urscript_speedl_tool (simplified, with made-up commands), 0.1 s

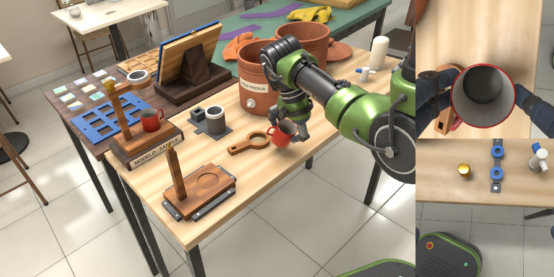R 510 455 838, -37 87 34, 69 0 73, 126, tips 0 -75 146, 12 74 147, -12 74 147. L 148 546 684, -5 92 39, 53 36 -77, 47, tips 0 32 145, 12 -32 146, -12 -33 146. Camera 628, -7 63 78, 99 12 0

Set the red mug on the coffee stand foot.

right: speedl(in_tool([0.000, 0.000, 0.000, 0.00, 0.00, 0.00]), a=5)
right: rq_move(0)
right: set_thumb([0.000, 0.000, 0.000])
right: set_index([0.000, 0.000, 0.000])
right: set_middle([0.000, 0.000, 0.000])
left: speedl(in_tool([-0.117, 0.043, -0.035, -0.04, 0.40, 0.99]), a=5)
left: rq_move(189)
left: set_thumb([0.000, 0.000, 0.000])
left: set_index([0.000, 0.000, 0.000])
left: set_middle([0.000, 0.000, 0.000])
